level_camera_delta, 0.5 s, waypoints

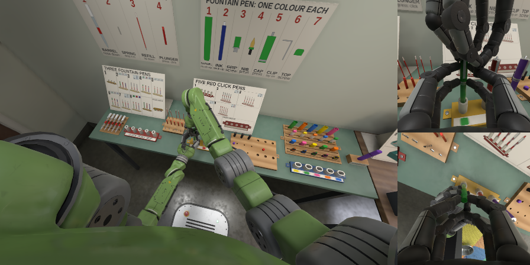R -21 693 425, 0 100 0, 97 0 26, 6, tips 18 -10 146, 18 12 146, -18 5 145, -18 -4 146. L -27 736 435, 36 1 93, 93 0 -36, 10, tips 18 13 147, 18 -13 146, -18 -13 146, -18 12 146. Base. Camera 840, 0 86 52, 100 0 0

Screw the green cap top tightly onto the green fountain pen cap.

R487499502500584501494t500533478i500454464m500458465r500543462 L500502500499501500490t500493497i500510496m500509497r499490495 B500500500
